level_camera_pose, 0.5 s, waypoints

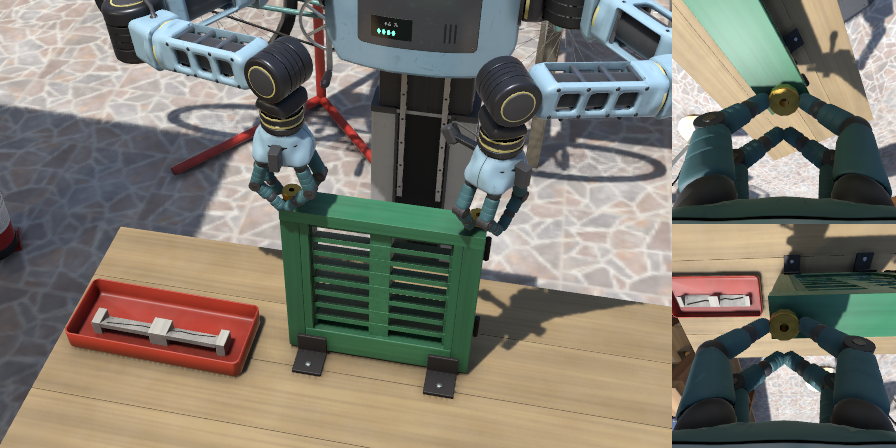R -83 882 971, 0 100 0, 97 0 -23, 24, tips 18 -20 130, 19 20 131, -19 6 126, -19 -6 126. L 202 882 918, 0 100 0, 70 0 71, 24, tips 19 20 131, 19 -20 131, -19 -6 127, -19 6 127. Base. Camera 1987, -1 69 72, 100 2 0
R479720493500600500597500477024t500500500i500500500m500500500r500500500 L550721479500600500570500571024t500500500i500500500m500500500r500500500 B500500500

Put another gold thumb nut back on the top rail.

R483721493500600500582500558033t500495500i500505500m500508501r500492501 L552721483500600500495500600033t500505500i500496500m500495500r500506500
